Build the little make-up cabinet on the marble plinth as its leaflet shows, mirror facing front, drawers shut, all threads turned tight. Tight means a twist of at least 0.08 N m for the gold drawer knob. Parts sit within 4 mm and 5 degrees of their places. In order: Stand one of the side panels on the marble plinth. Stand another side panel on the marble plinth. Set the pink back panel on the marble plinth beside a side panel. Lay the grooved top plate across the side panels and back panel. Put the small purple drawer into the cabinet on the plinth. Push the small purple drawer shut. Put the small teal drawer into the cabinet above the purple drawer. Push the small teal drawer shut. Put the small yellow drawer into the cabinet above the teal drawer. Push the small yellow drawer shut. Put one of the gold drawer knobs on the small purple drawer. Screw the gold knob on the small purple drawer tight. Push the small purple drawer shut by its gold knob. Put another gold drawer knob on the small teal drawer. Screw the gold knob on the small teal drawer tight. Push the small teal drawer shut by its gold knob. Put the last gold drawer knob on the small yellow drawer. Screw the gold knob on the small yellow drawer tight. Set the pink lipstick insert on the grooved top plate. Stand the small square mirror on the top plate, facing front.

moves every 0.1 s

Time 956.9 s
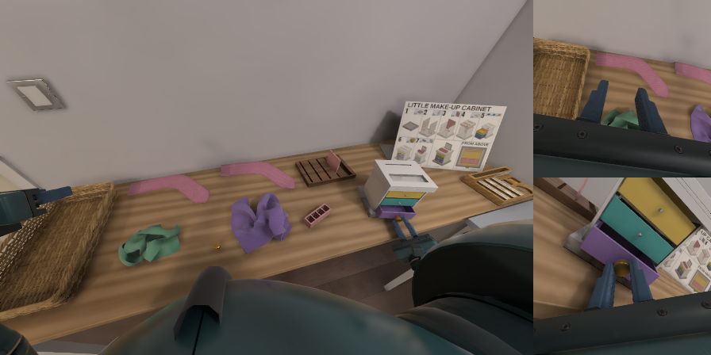C544 R616639339503502600562422500020e563616235 L386574315486556582599500517038e413609238 E485544

R500500500500500502500
R500500500501500512493
R500499500502500524504
R500499500502500537500
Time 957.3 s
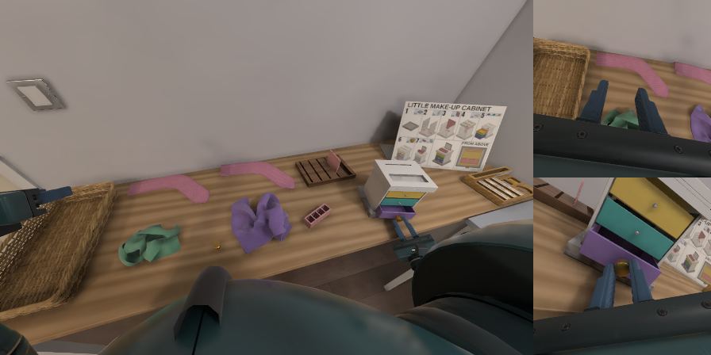C544 R616639339503501600575434499020e564616234 L386574315486556582599500517038e413609238 E485544

R500499500502500547500
R500500500503500552500
R500500500503500554500
R500500499503500554500e515494488
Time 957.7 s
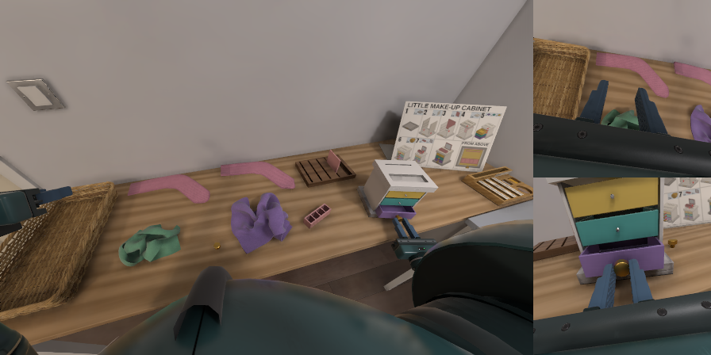C544 R616639339503501600600501497020e568614231 L386574315486556582599500517038e413609238 E485544

R500499499503500552500
R499500499502500543500
R499500500501500531510
R500500500501500517509
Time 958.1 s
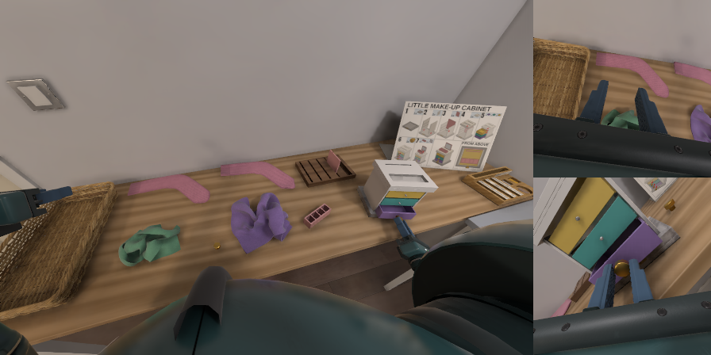C544 R616639338503501600580560497025e573612227 L386574315486556582599500517038e413609238 E485544

hold
R500500500
R500500500499500498500
R500500500499500489500
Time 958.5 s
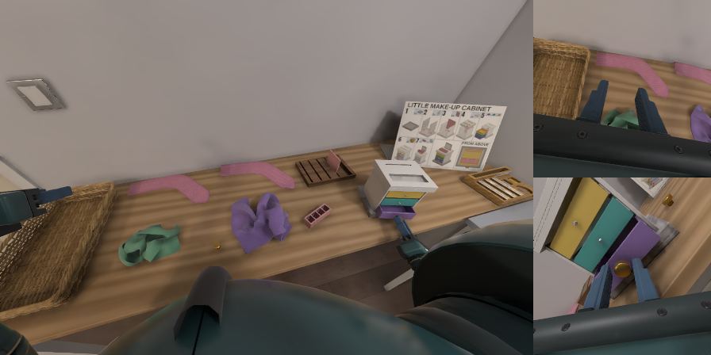C544 R616639338503501600577563497029e574612227 L386574315486556582599500517038e413609238 E485544

R500500500499500476500
R500500500498500462500
R500500501498500453500
R500500501498500448500
